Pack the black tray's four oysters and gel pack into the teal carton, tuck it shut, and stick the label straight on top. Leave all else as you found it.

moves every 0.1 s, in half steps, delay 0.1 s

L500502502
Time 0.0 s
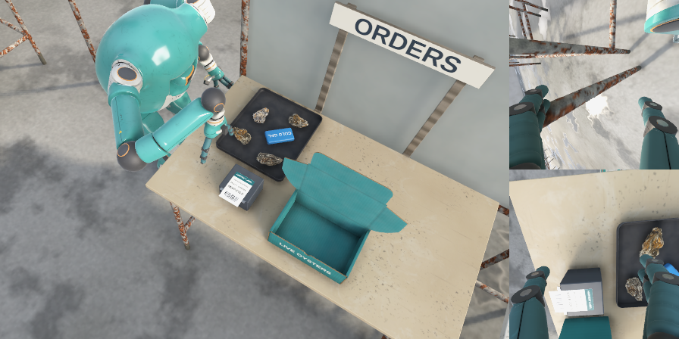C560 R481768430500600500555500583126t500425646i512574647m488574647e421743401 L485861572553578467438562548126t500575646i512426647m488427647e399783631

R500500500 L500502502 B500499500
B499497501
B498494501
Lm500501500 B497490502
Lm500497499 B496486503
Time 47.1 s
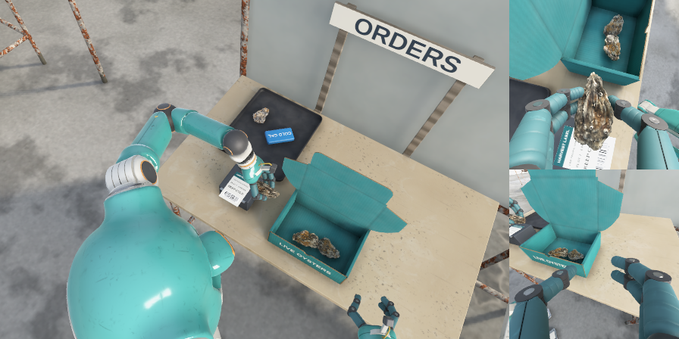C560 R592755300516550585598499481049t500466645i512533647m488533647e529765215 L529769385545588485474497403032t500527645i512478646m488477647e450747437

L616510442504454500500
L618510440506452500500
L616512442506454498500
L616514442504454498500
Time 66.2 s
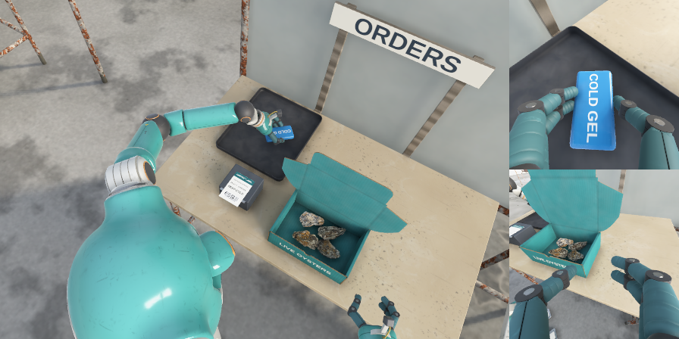C560 R592755300516550585598499482049t500466645i512533647m488533647e529765215 L538793464560578520520509402051t500535646i512469647m488465647e431753436

L460452402488504510500e472474511
L456456396486506511500e476480509
L454460392484504511500e484484507
L454460390484504511500
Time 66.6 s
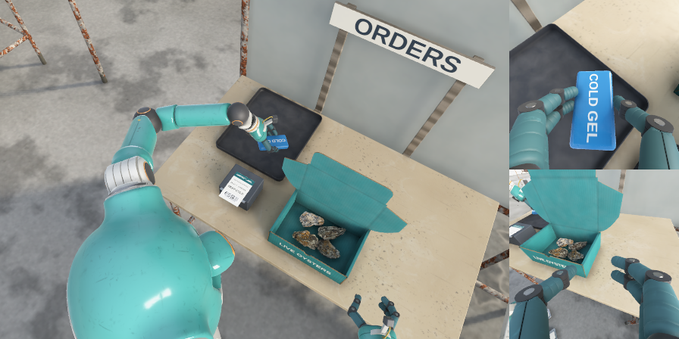C560 R592755299516550585598499482049t500466645i512533647m488533647e529765215 L530782444555582512517503402051t500535646i512469647m488465647e425748438

L454458390486506511500
L454458392486506511500
L456458392484504511500
L466462393486504509500
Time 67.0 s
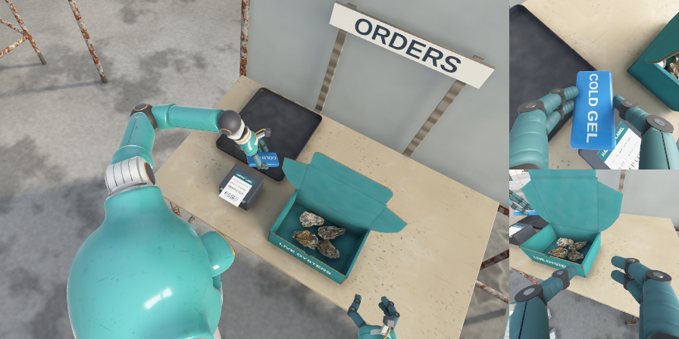C560 R592755299516550585598499482049t500466645i512533647m488533647e529765215 L520772417548588500514492401051t500535646i512469647m488465647e425745439

L484470395490504508500
L517484409496502506500
L551496418500500504500
L583508425506498502500
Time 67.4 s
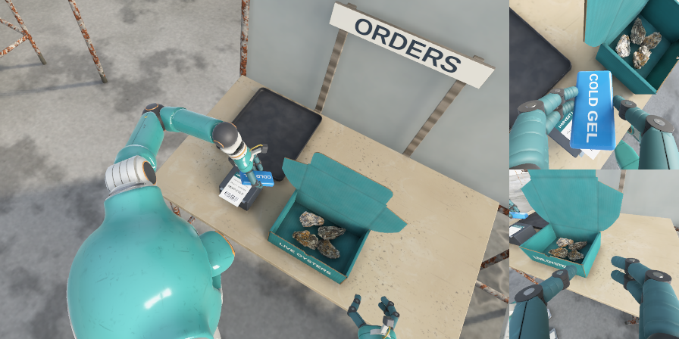C560 R592755300516550585598499481049t500466645i512533647m488533647e529765215 L519767396544590495513488402051t500535646i512469647m488465647e443747438

L601514432510496498500
L607518432512496498500
L605518434512496498500
L607518434512496496500
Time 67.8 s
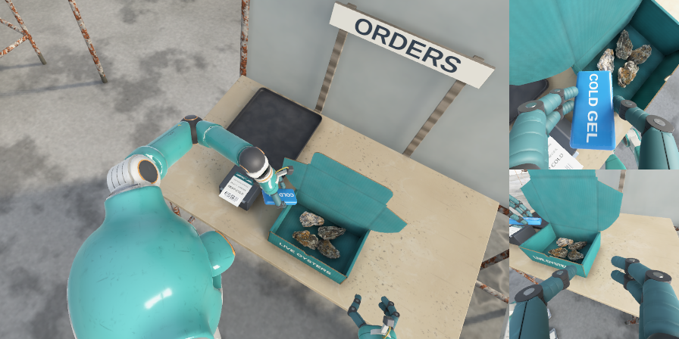C560 R592755300516550585598499481049t500466645i512533647m488533647e530765215 L538770383544590501516494401051t500535646i512469647m488465647e466749430

L605520434512496496500
L596526440510498496500
L584536449508498496500e558496438
L561554464506498498500e534506453
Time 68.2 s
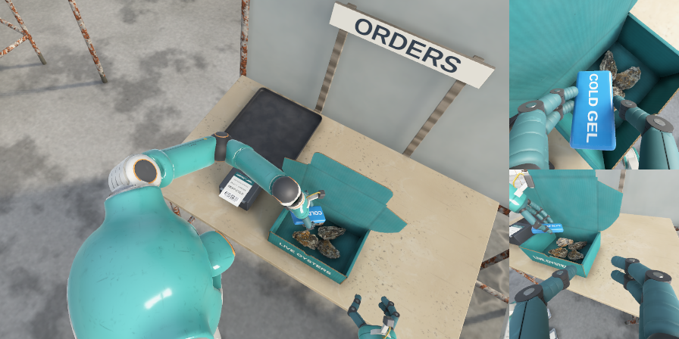C560 R592755299516550585598499481049t500466645i512533647m488533647e529765215 L561774370545589511518503402051t500535646i512469647m488465647e487749415

L541566478e511518466
L520566489e497526482
L510554496t500493499m500508499e490522492
L504536498t500498500i500501500m500503500
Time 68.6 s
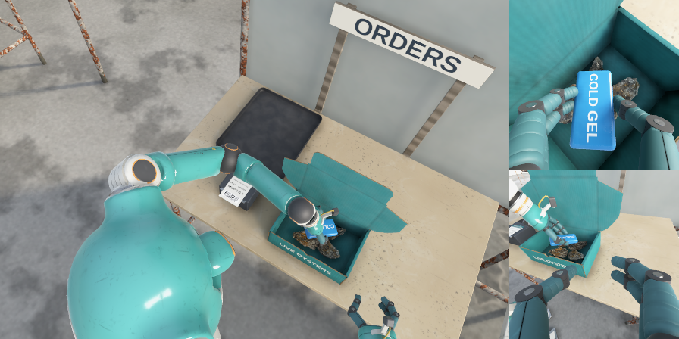C560 R592755299516550585598499481049t500466645i512533647m488533647e529765215 L570787364545588514519506402051t500535646i512469647m488465647e492752406

L500518500t500501500i500499500m500499500
Lt500502500i500498500m500498500
Lt500503500i500496500m500497500
Lt500504500i500495500m500496500
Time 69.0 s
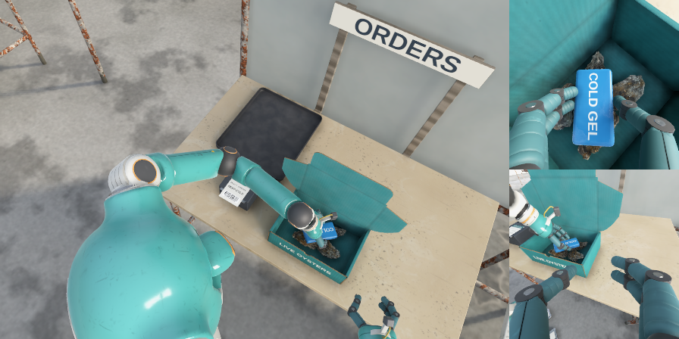C560 R592755299516550585598499481049t500466645i512533647m488533647e529765215 L571792364545588514519505402054t500537646i512468647m488463647e491754406

Lt500505500i500492500m500495500
Li500493500m500497499
hold
L500496502
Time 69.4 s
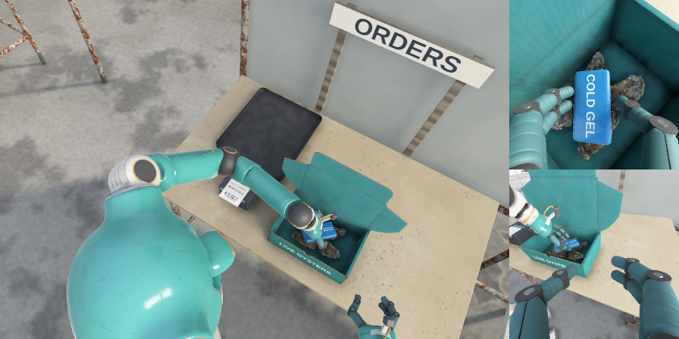C560 R592755299516550585598499481049t500466645i512533647m488533647e529765215 L571792364545588514519505402064t500541646i512462647m488459647e491754406

L498486502
L490464506500502496500t500492500i500509500m500508500
L475442513500504492500t500488500i500512500m500512500
L457426522499512486500t500488500i500512500m500512500
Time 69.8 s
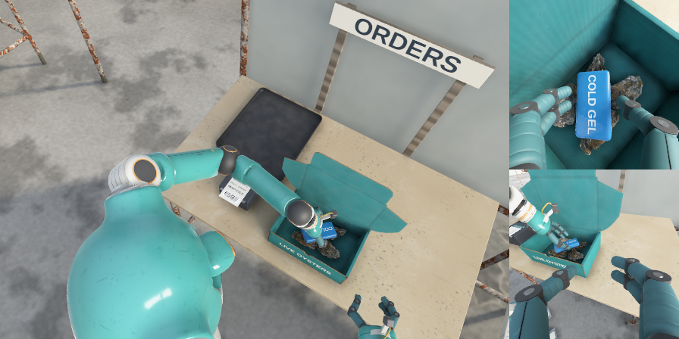C560 R592755299516550585598500481049t500466645i512533647m488533647e529765215 L570788364546588513519505402063t500541646i512461647m488460646e491753407

L439418530497520474500t500488500i500512500m500512500e439486578
L429418535495526466500t500499499i500503500m500504500
L425422535495530462500t500495498i500503499m500503499
L435436528497528466500t500496500i500503500m500503500
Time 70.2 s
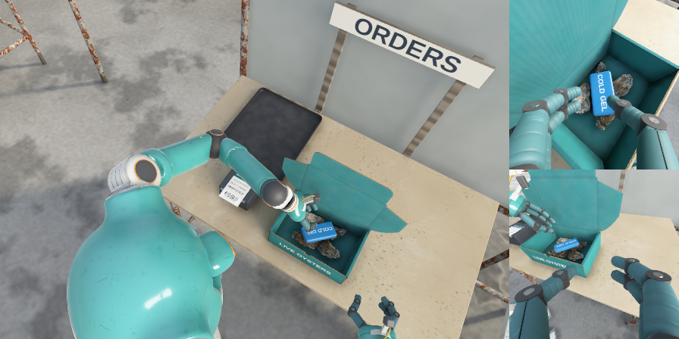C560 R592755299516550585598500482049t500466645i512533647m488533647e529765215 L558771370562578505506501400036t500527646i512474647m488473647e478750422

L453454518499520476500t500496500i500505500m500505500
L476474509499512486500t500497501
L492490504t500499500i500501500m500500501
L498498502t500496499i500503499m500502499
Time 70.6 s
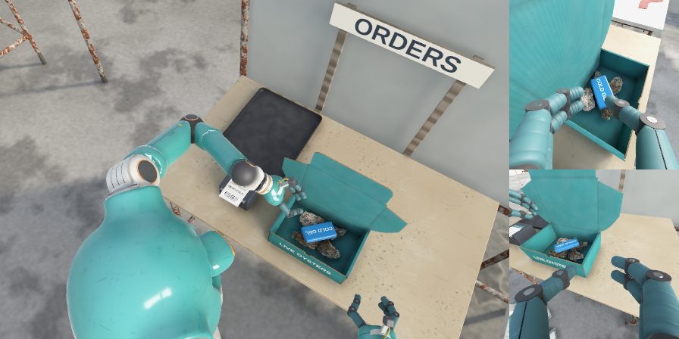C560 R592755299516550585598499482049t500466645i512533647m488533647e529766215 L548760374576564493490500400029t500523645i512478646m488477646e460749433

L500500500t500499500i500501500m500502500
Lt500497499i500502499m500503499
Lt500495499i500504499m500504499 B500499501
Lt500501500i500500501m500500501 B500496504
Lt500502501i500499501m500499501 B500492509
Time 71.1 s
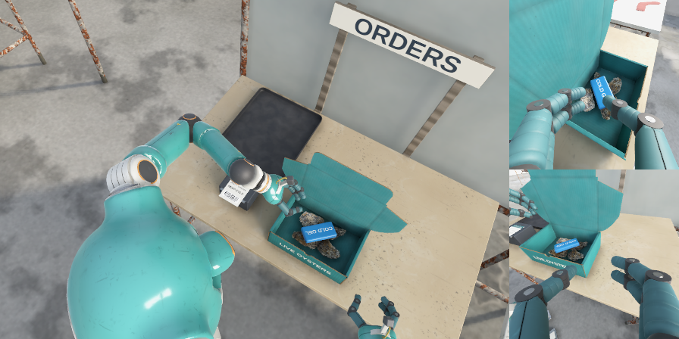C560 R592755300516550585598499482049t500466645i512533647m488533647e530765215 L548760374576564493490500400023t500520645i512480646m488480646e460749433

B499488514
B499484518
B500480522
B500476526
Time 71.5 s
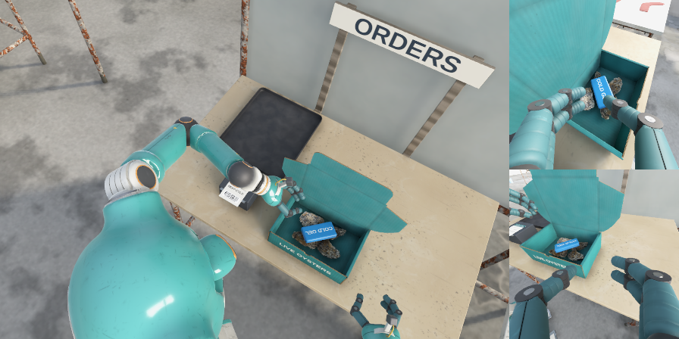C560 R594755300513550586599499485049t500466645i512533647m488533647e535765213 L547760373577564496494500400026t500522645i512480647m488479647e457749429

B500473529
B500470533
B500468536
B500466538
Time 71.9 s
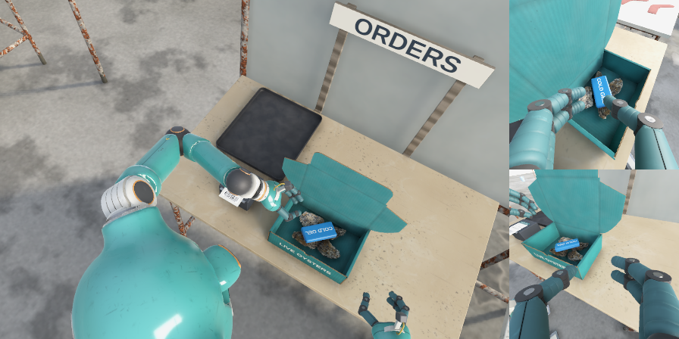C560 R600755303504550587600499495049t500466645i512533647m488533647e552765210 L545760371577564503504500400026t500522645i512480647m488479647e450749415

B500464539
B500463541
B500462543
B500462542
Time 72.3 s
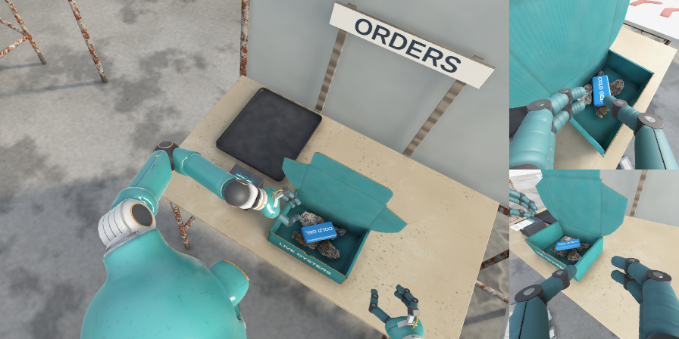C560 R605755306495550587600499506049t500466645i512533647m488533647e565765209 L544760368576564511515500401026t500522645i512480647m488479647e445749403

B500462542
B500463541
B500463540
B500465538
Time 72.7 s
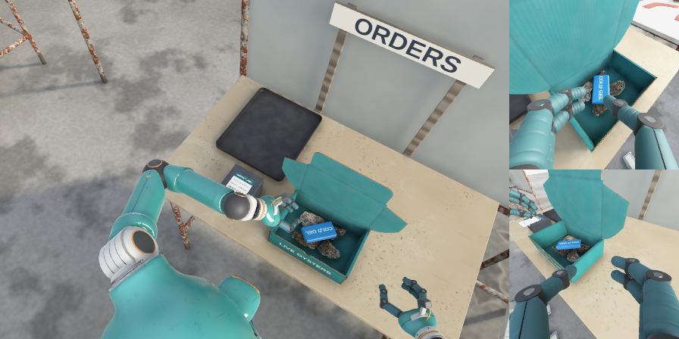C560 R612755310484550585598499519049t500466645i512533647m488533647e584765209 L543760364574564521527500404026t500522645i512480647m488479647e440749387

B500468536
B500470534
B500473530
B499476527
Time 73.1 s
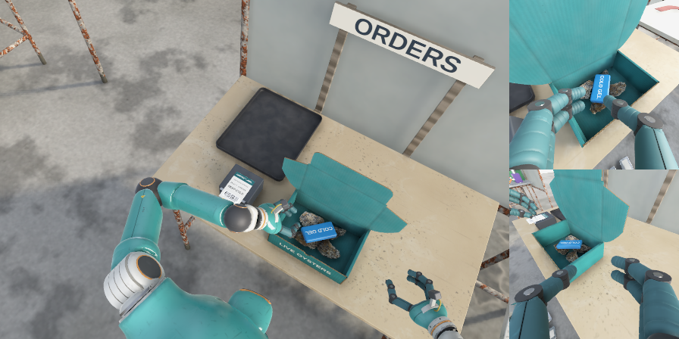C560 R616755315475550583596499529049t500466645i512533647m488533647e600765211 L542760360571564529538500407026t500522645i512480647m488479647e437749372

B499479523
B500483519
B500487514
B500491510
